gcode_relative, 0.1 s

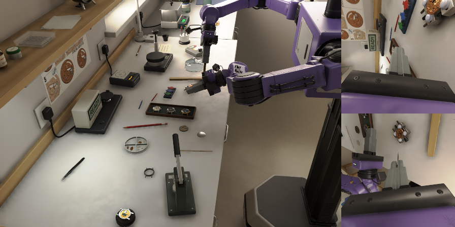R 500 -133 1017, 4 60 -80, 18 -79 -58, 2. L 557 27 955, 92 10 -38, -38 0 -92, 0. Base. Camera 446 1188 1674, 14 -80 -58, -99 -14 -4

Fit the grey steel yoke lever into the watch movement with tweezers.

T1 G91 G1 X-1.0 Y0.4 Z-4.5 A1.6 B1.4 C-2.0 S0.0
